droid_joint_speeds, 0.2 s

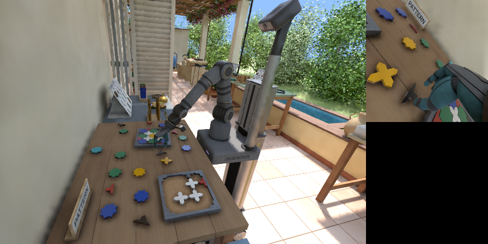R joints -29 6 -15 131 -18 6 23, 452 100 49, 1 0 -100, 99 15 1, 20, tips 12 17 105, 13 62 106, 5 37 62. Torso joints 526. Base. Camera 547 849 561, -24 -87 -43, -97 24 7

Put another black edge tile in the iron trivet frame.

[0.00, 0.00, 0.00, 0.00, -0.01, 0.00, 0.01, 0.75, 0.000, 0.000, 0.000, 0.000, 0.000, 0.000, 0.000, 0.000, 0.000, 0.000, 0.000, 0.000, 0.00]
